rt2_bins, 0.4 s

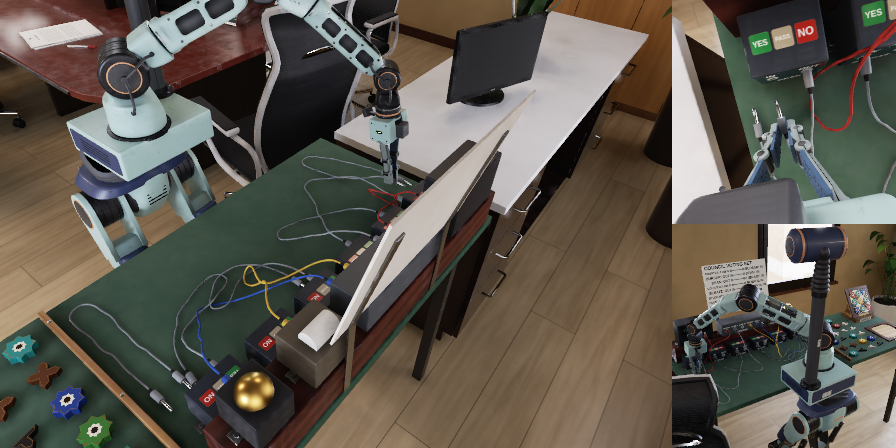R 505 428 48, 17 1 -99, 3 -100 0, 12. Base. Camera 1016 -535 833, -43 60 -67, 79 61 3

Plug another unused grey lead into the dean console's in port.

0 142 128 128 128 126 122 255 128 128 128
